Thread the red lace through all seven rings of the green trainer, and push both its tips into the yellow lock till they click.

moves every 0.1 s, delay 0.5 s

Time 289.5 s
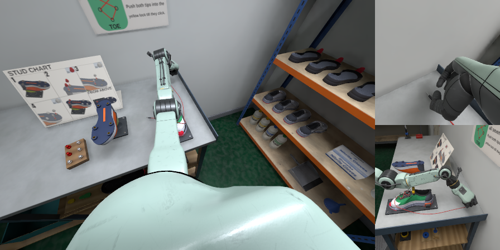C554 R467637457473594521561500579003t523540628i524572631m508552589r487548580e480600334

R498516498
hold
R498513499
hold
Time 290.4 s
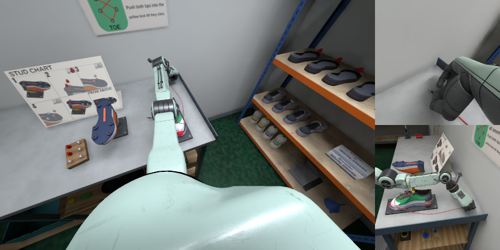C554 R466647458474593525567499574003t523540628i524572631m508552589r487548580e477601335

hold
hold
R496513498
R495515498
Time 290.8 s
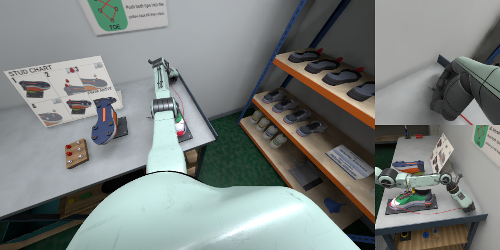C554 R465650458474594523568500574003t523540628i524572631m508552589r487548580e477599335

R495516498
R495517497
hold
R496517496
hold
R496517497
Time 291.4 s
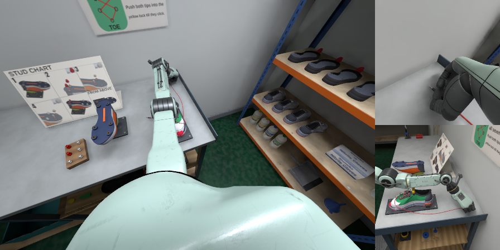C554 R465650458474594523568500574003t523540628i524572631m508552589r487548580e477599335

hold
hold
R496514497
R496507497e499494499
R496499497e499484499
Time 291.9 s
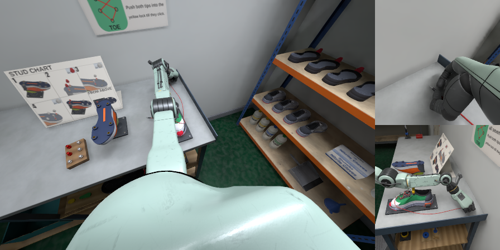C554 R465650458474594524568500574003t523540628i524572631m508552589r487548580e477599336

R496485499e499476500
R500478499e500476501
R503480499e501480501
R502491500
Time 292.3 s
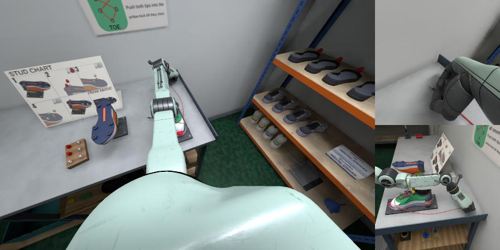C554 R465651458475594523568500574003t523540628i524572631m508552589r487548580e477599335

hold
hold
R498499500
R499499499
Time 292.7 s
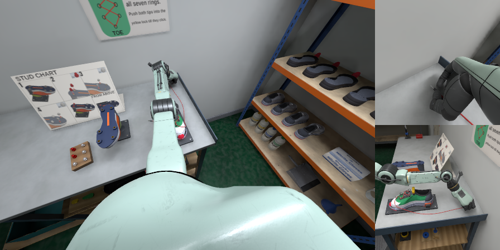C554 R465654457475594522567501574003t523541628i524572631m508552589r487548580e478599334

hold
hold
R500502500
R501508500501499500500
